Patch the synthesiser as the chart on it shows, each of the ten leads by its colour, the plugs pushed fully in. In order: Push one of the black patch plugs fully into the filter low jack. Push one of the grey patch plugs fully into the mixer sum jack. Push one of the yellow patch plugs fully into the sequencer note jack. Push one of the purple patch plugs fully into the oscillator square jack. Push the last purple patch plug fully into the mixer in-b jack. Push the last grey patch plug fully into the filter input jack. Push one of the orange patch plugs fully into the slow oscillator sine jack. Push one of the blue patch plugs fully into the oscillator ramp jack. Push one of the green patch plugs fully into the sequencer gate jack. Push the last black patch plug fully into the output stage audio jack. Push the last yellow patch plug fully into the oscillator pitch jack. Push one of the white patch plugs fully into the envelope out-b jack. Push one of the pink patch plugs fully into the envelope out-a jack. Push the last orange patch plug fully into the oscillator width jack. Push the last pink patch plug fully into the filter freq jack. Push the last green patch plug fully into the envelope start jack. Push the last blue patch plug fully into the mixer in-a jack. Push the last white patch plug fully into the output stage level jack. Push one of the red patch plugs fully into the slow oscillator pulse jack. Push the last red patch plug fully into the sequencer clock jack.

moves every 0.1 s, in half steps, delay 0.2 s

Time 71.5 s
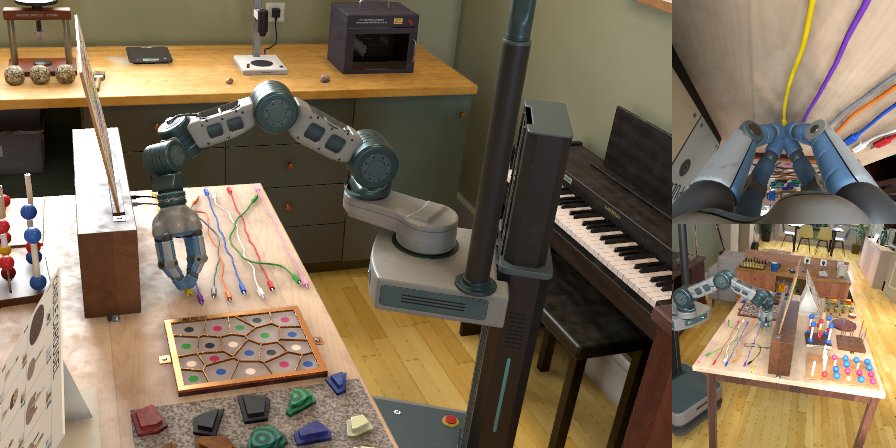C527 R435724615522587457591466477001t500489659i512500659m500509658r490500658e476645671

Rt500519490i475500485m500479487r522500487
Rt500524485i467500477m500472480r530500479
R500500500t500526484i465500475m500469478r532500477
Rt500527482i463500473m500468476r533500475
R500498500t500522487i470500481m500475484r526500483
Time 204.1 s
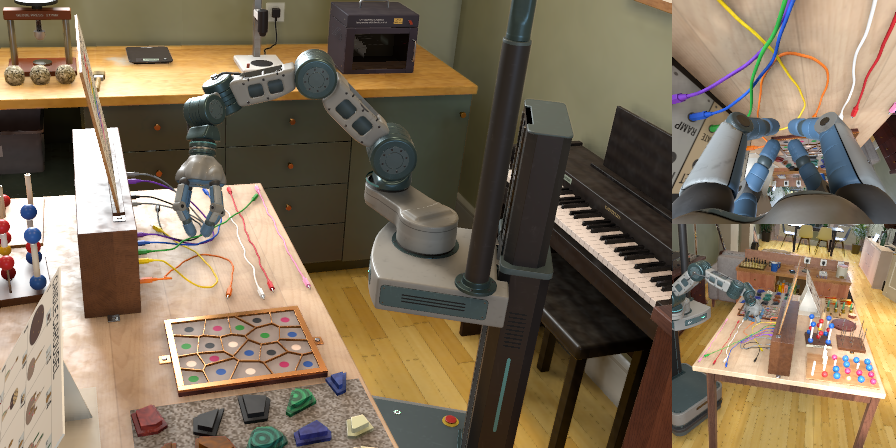C527 R439706639504584445575462446023t500479658i521500657m500521658r480500657e496632694

R512510504506462500500
R513514502504464501500
R513518495504472501500
R513518489503480501500e490504484
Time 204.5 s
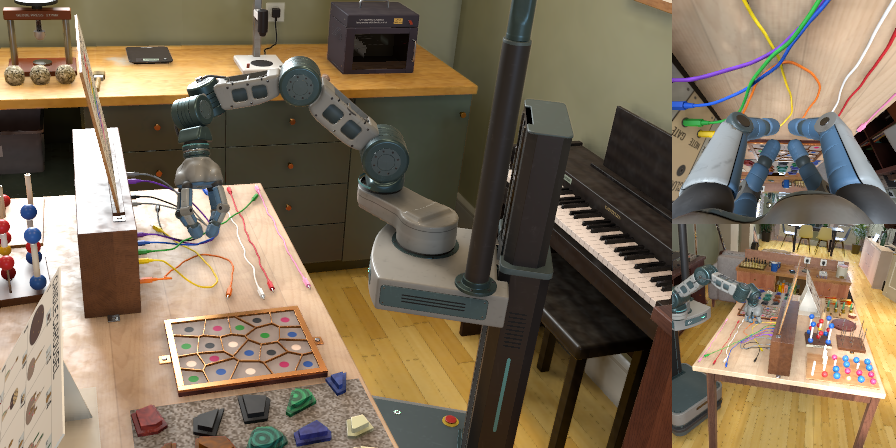C527 R442708641518586452588464468023t500479658i521500657m500521658r480500657e488636692

R511516488
R507512491
R505506496
R501502497500500500500
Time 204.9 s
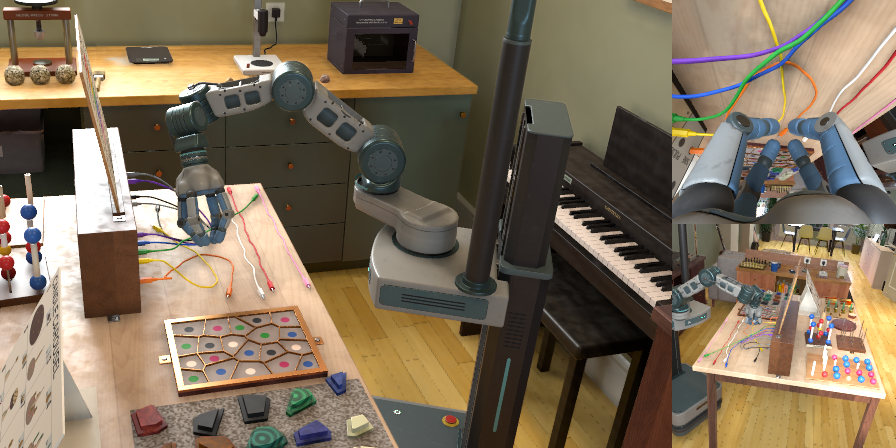C527 R444711639524587456592465482023t500479658i521500657m500521658r480500657e485638689

hold
hold
R502500499
hold
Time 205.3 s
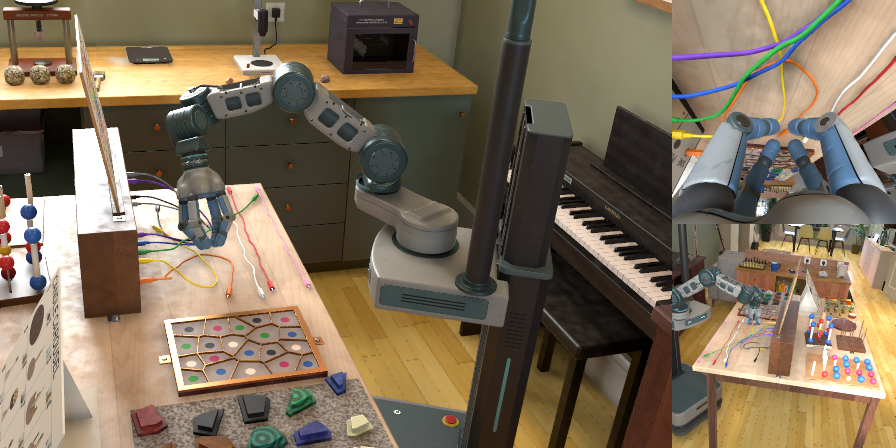C527 R445712638525587457592465482023t500479658i521500657m500521658r480500657e485638689

R500500500
hold
R502502499
R509516488502504499500
R515530476502510499500
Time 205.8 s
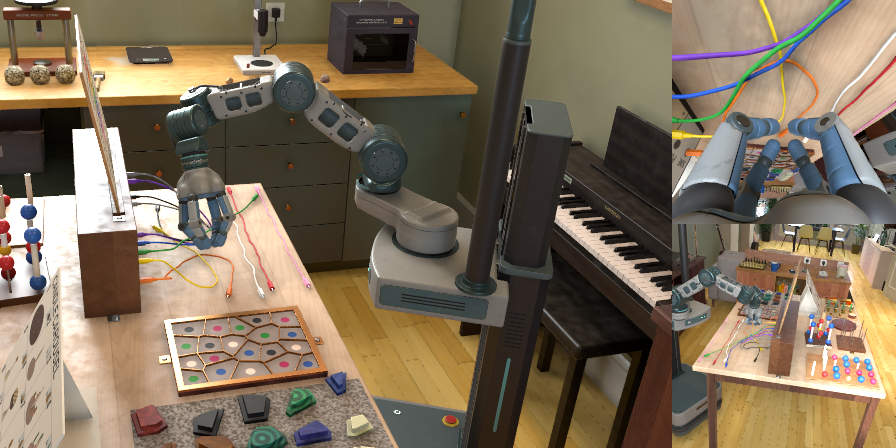C527 R445712638524587457592465482023t500479658i521500657m500521658r480500657e485638689

R519544468503514501500
R517550471503512501500
R511540482501508502500
R504524492
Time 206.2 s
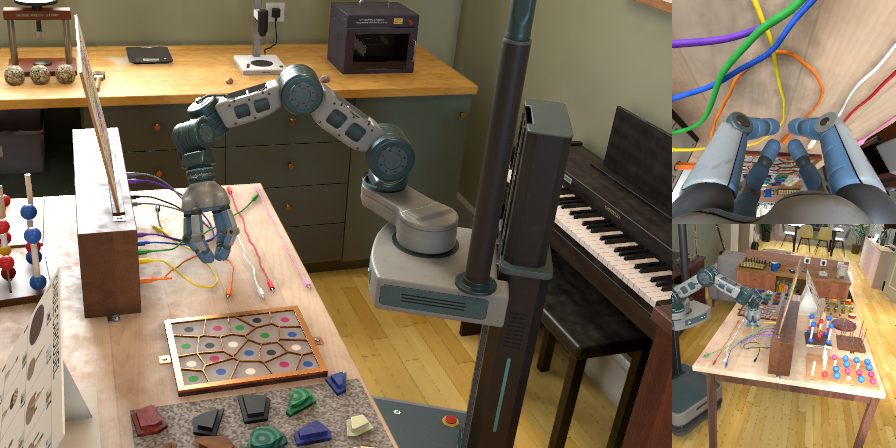C527 R448720633522587456590465475023t500479658i521500657m500521658r480500657e489639687

R502510499
R500506500
hold
hold
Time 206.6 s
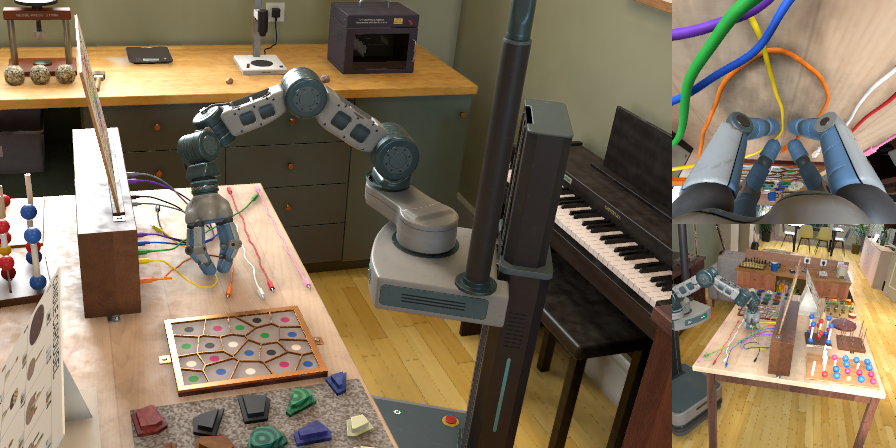C527 R449724631520587456590466473023t500479658i521500657m500521658r480500657e491641687

hold
Rt500505500i495500500m500495500r504500500
hold
Rt500505500i495500500m500495500r504500500
Rt500505500i495500500m500495500r505500500
Rt500505500i495500500m500495500
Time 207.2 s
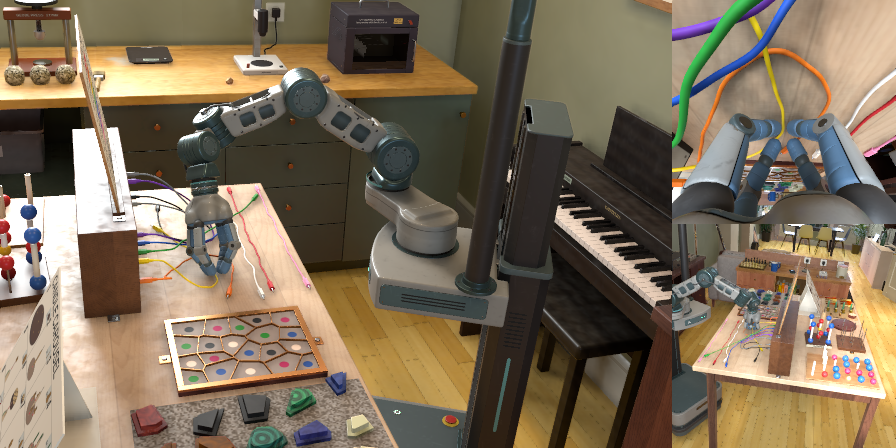C527 R449725631520587456590466473016t500483657i518500657m500518658r482500657e491641687

Rt500505500i495500500m500495500r505500500
Rt500505500i495500500m500494500r505500500
Rt500506500i494500500m500494500r505500500
Ri493500499m500494499r506500499
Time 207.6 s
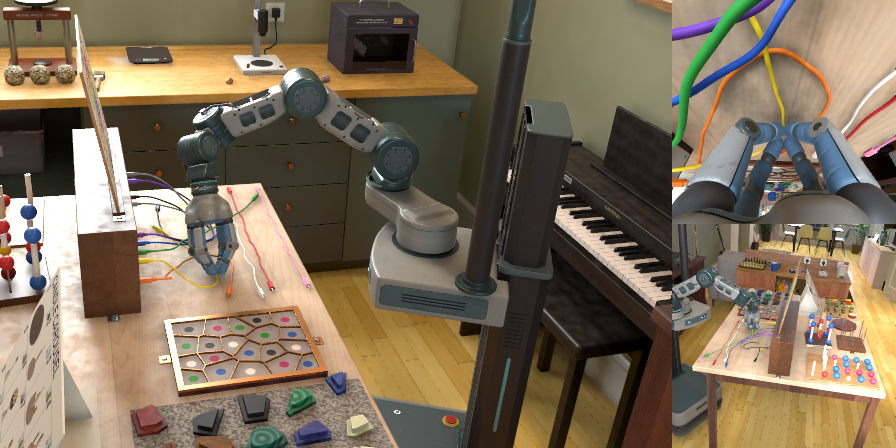C527 R449725631520587456590466473005t500488658i513500658m500512658r487500657e491641687

Rt500503498i496500498m500496498r503500498
R500502500t500507496i490500495m500490495r509500496
hold
Rt500507497
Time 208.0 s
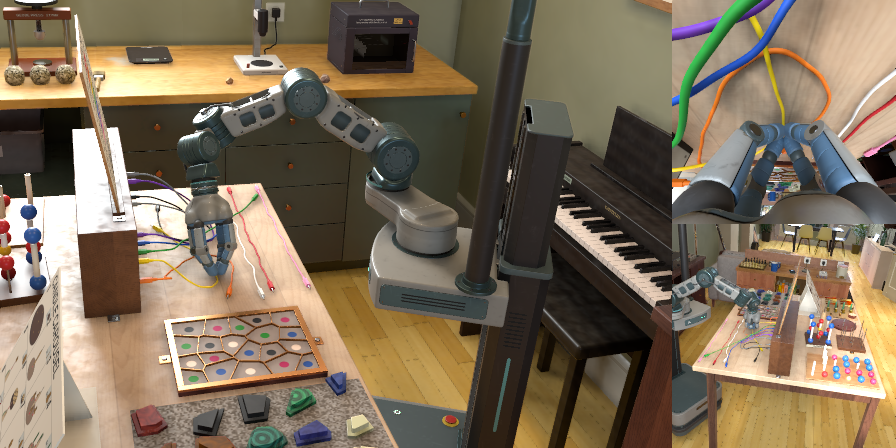C527 R449725631520587456590466473002t500490659i512500659m500511659r488500659e491641687

hold
Ri491500496m500491496r508500496
Rt500506497i492500496
hold
Rr507500496
Rm500492496
hold
R501498497500502500500t500505497
R504494492500506500500
R506490487500508500500i493500496
R509488482500512500500
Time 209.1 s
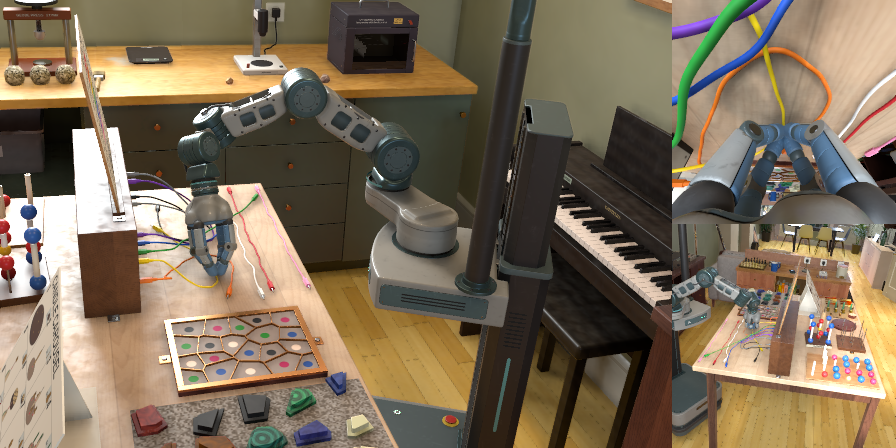C527 R449725631519587456589466472001t500490659i511500659m500510659r488500658e491641686

R511488477500518500500
R513488470500524500500r506500497
R515486463500532500500t500505497
R516486461500536500500i493500496
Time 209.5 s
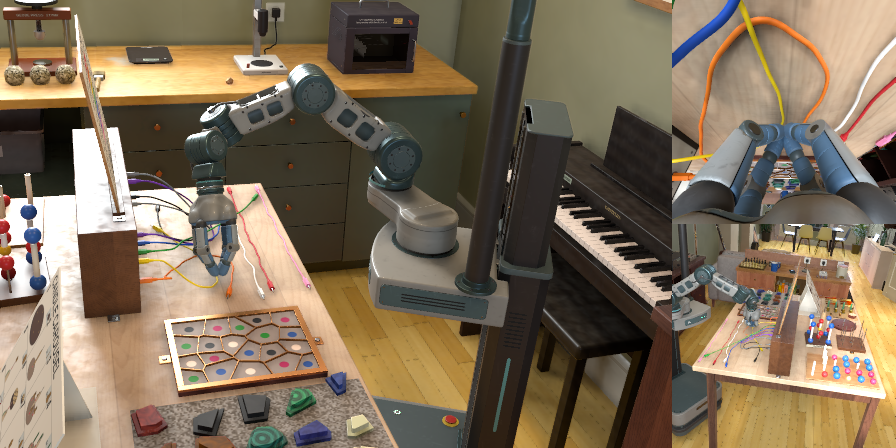C527 R451722627515587454586466462001t500490658i511500659m500510659r488500658e495638685

R518486460500536500500m500493495
R516488461500536500500
R516490461500536500500t500504498m500493496
R516490461501536502500i494500497
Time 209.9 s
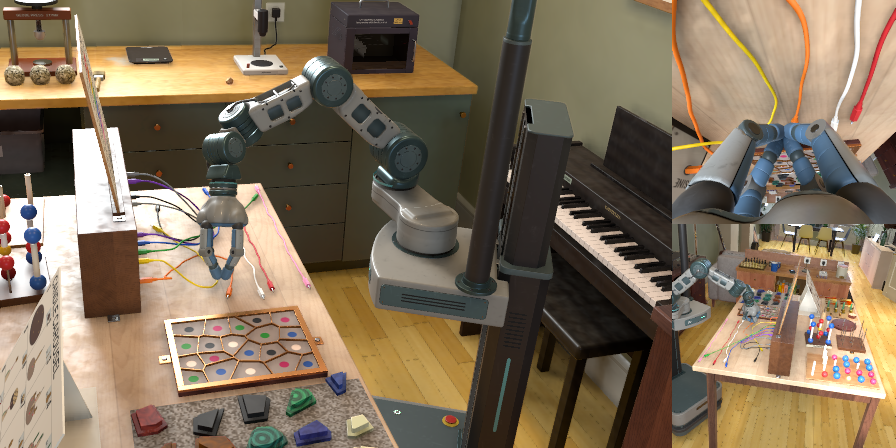C527 R454720618503587451573465441001t500490658i511500659m500510659r488500658e504632683

R516490461501536502500
R515492459500536500500
R515492459500536500500
R515494459500536500500
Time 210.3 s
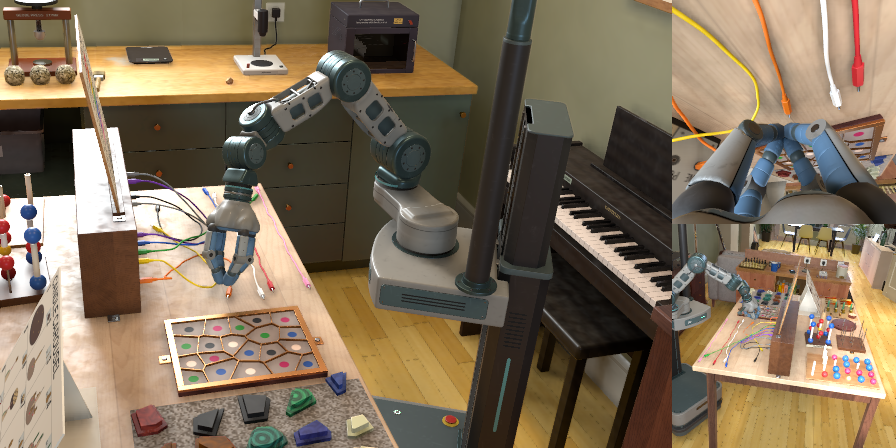C527 R457718610489587453555466424001t500490658i511500658m500510658r488500658e513627679

R517494458500536500500r505500497
R517496458500536500500
R515496459503536501500
R515498459503538501500t500503498m500494497
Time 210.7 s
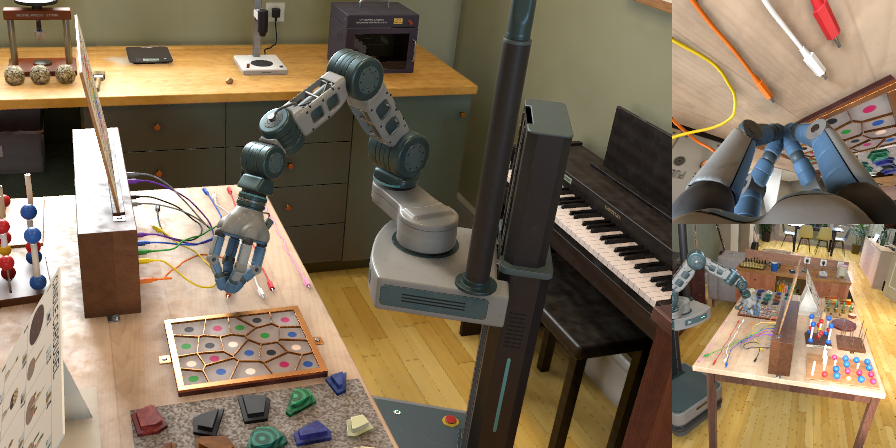C527 R460716601477587457533465412001t500490658i511500658m500510658r488500658e519625674

R515498457500538500500i495500496
R515498457500536500500e517512462
R515498459500536500500i495500497
R515498463501532502500
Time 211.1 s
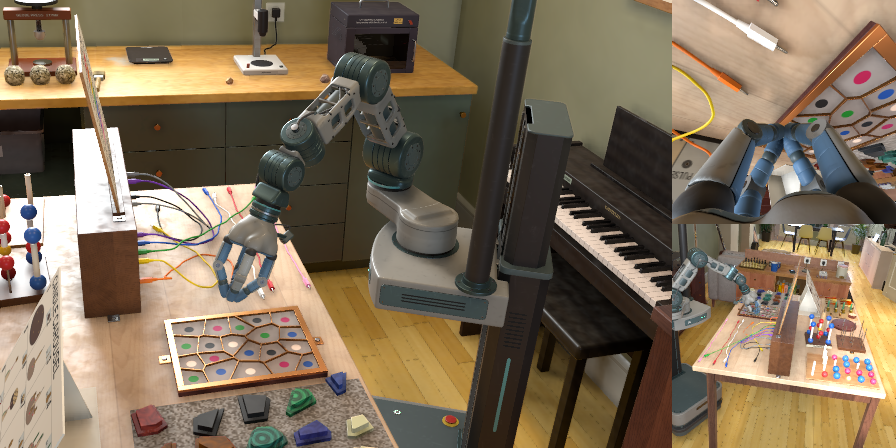C527 R463716592467588465508466406002t500490658i512500658m500510658r488500658e522624667

R511498471501524502500
R508500480500518500500t500503498
R504498488500510500500
R502500495500506500500r505500497
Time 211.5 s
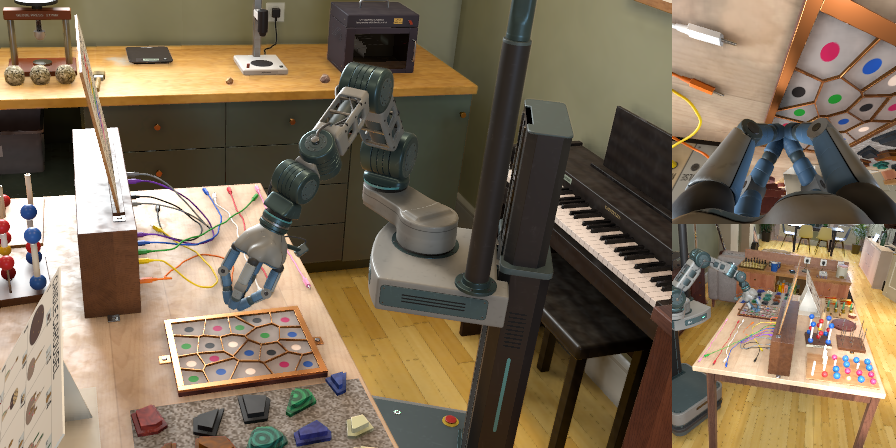C527 R465716585460588473488466407001t500490658i512500658m500510658r488500658e524627659

hold
hold
hold
R494498506500506500500t500501499i496500498m500496497r503500498
R486496515500516500500t500494499i504500499m500504498r496500499
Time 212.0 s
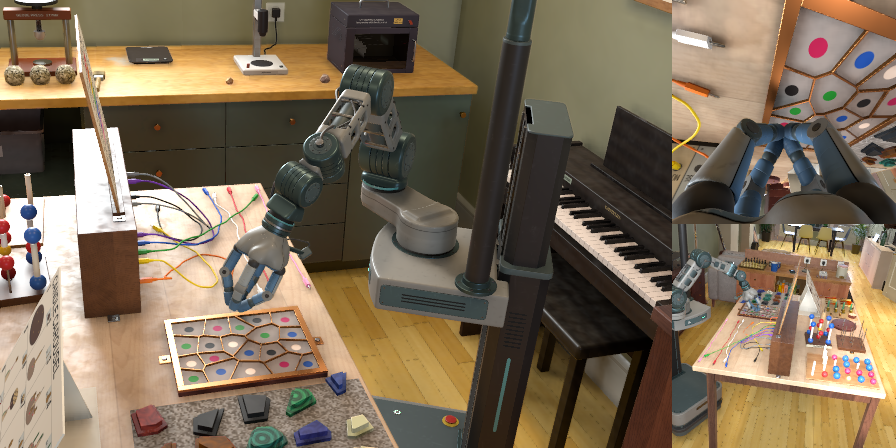C527 R466715584459588475484466407002t500490657i512500658m500510658r488500658e525627656

R477494525500524500500t500487500i512500500m500512499r489500500
R471492531500532500500t500486500i514500500m500514500r487500500
R469490532500536500500t500491501i510500501m500510501r491500501
R469492532500536500500t500497500i504500500
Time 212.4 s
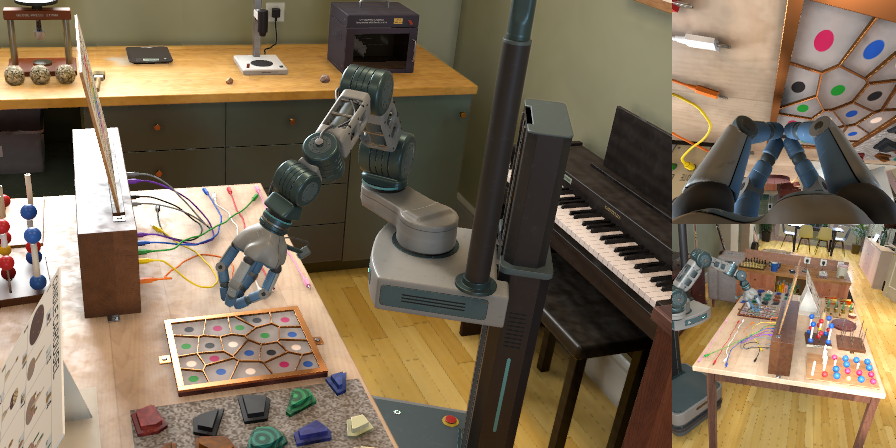C527 R463715587456587479475466410012t500484657i516500657m500514657r484500657e524627656

R469492532501536502500m500501500r499500500
R468492535503536501500t500501500i499500500r501500500
R469492534502536499500m500499500
R467492533500536500500t500502500i498500500
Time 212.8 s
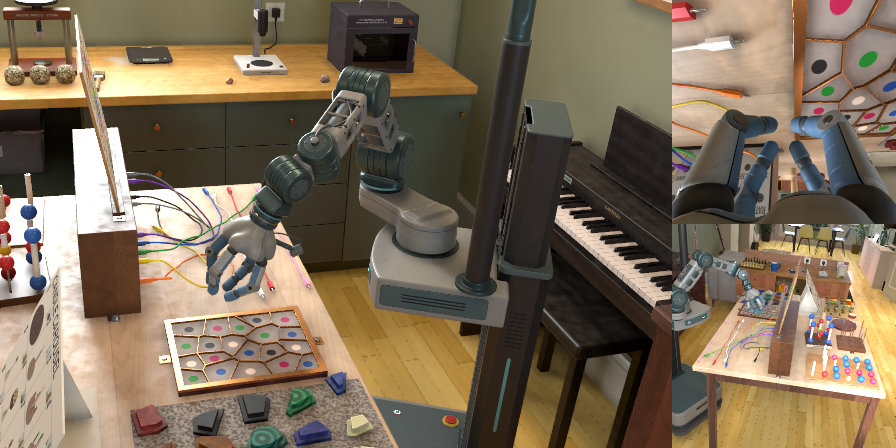C527 R456713595452587491452465420030t500475657i525500658m500524658r476500658e523628655

R463496534500536500500r501500500
R460500537500534500500
R454504539501534502500
R451510541501536502500i499500500m500499500r501500500e467526480
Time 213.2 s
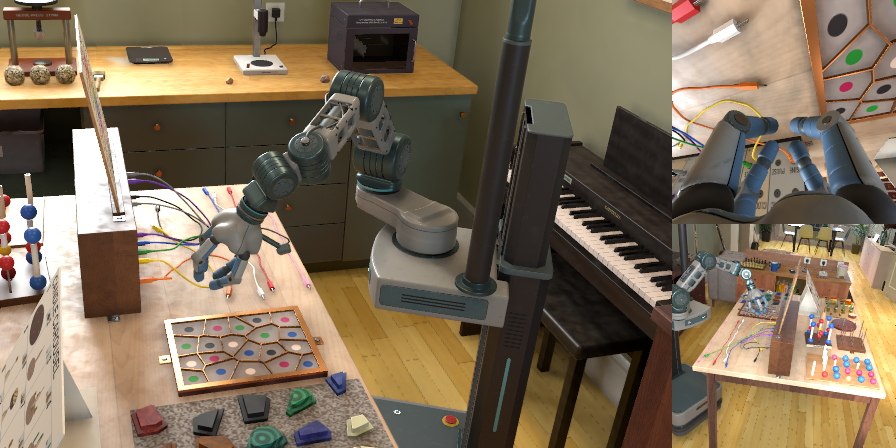C527 R449711602452588504432466435027t500477657i523500658m500523658r477500658e519630652

R453530535500532500500e466536480
R460550531500526500500
R476550521501516502500
R492540507
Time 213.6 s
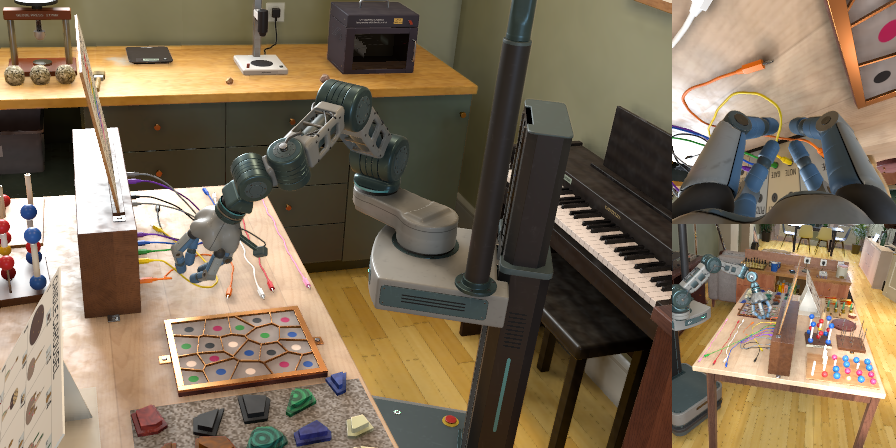C527 R439714611455588516418466454026t500477657i523500658m500523658r478500658e512635648

R498526501t500501500
R500516500
hold
hold
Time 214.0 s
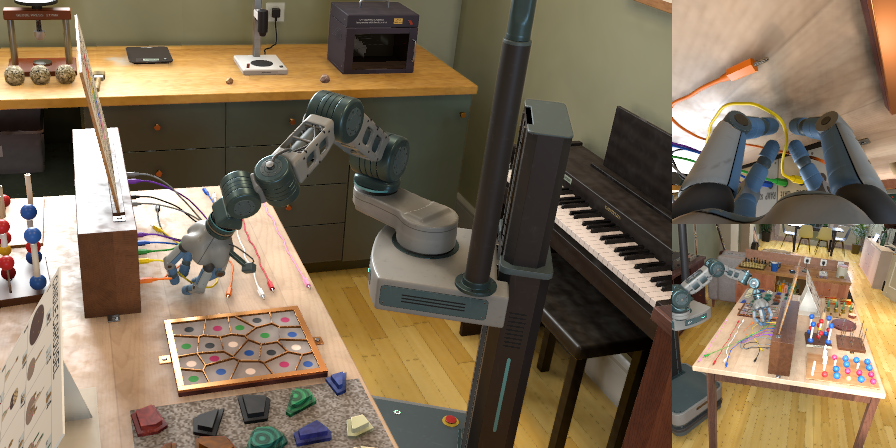C527 R436723613455587519415465460026t500477657i522500658m500522658r478500658e509640646

hold
Rt500504501i495500500m500494500r505500500
hold
Rt500505500i495500500m500494500r505500500
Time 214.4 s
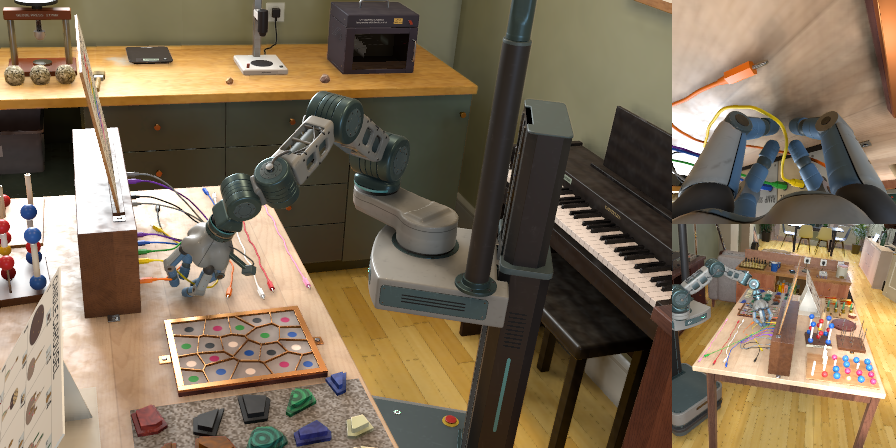C527 R436724613455587519415465460025t500478657i522500658m500522658r478500658e509640646

Rt500506500i495500500m500494500r505500500
Rt500506500i495500500m500494500r505500500
Rt500506500i495500500m500494500r505500500
Rt500506500i495500500m500494500r505500500
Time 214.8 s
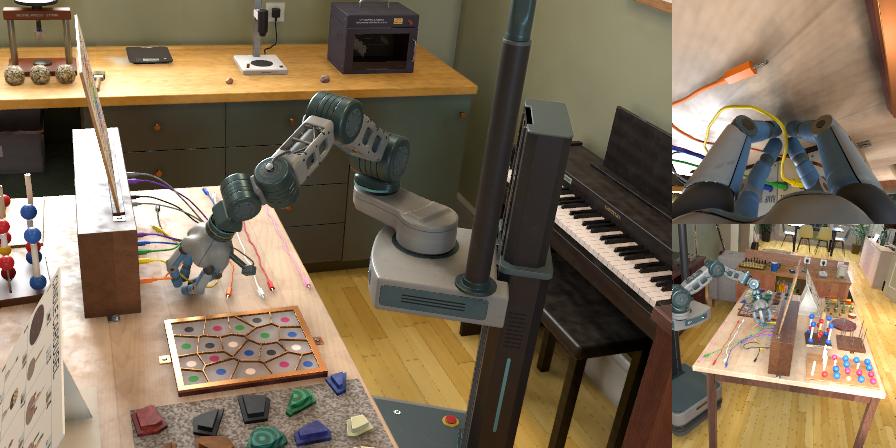C527 R436724613455587519415465460010t500485658i516500658m500514658r484500658e509640646

Rt500506500i494500500m500494500r506500500
Rt500506499i494500499m500494499r506500499
Rt500504498i496500498m500495498r504500498
Rt500507496i491500495m500490495r509500495
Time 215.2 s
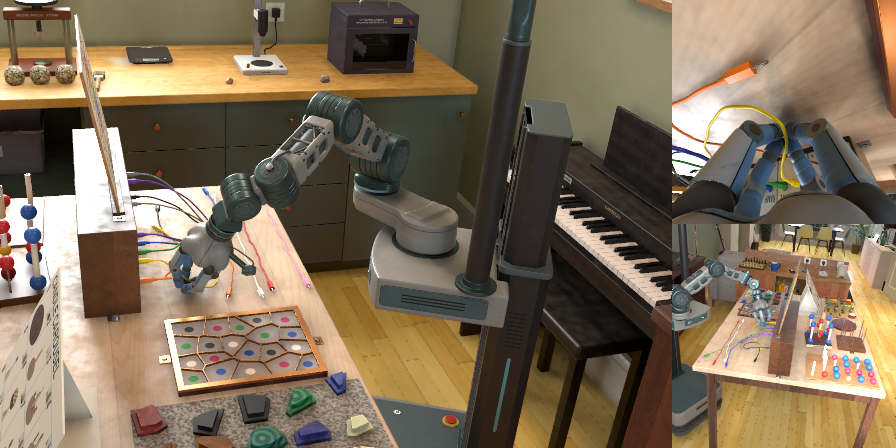C527 R436724613455587519415465460001t500490659i512500659m500511659r488500659e509640646

hold
Rt500512493i483500491m500483490r517500491
Rt500518490i475500485m500475484r525500485
Rt500519489i473500483m500472482r527500483
Rt500519489r527500483
R502500499500498500500m500473482
R505498496500494500500
R509498495500492500500
R510496492500492500500
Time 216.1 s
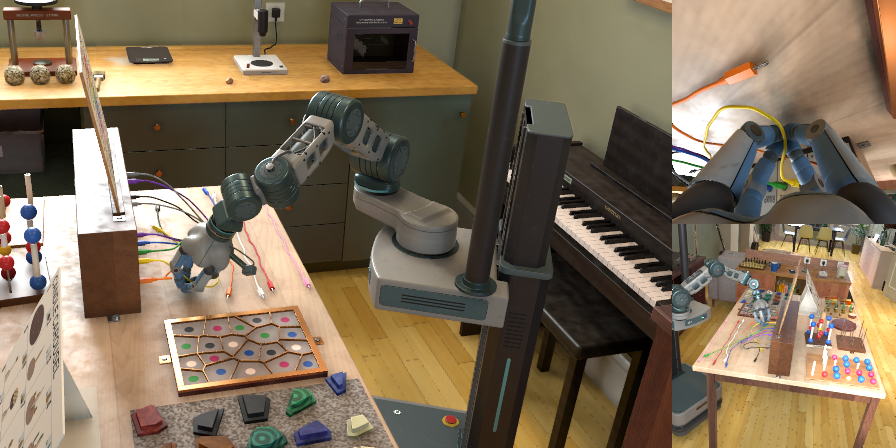C527 R436724613455587519416465459000t500492658i511500658m500508659r489500658e509640646

R511496490500490500500
R517494488500486500500
R522494484500482500500
R525492481500480500500
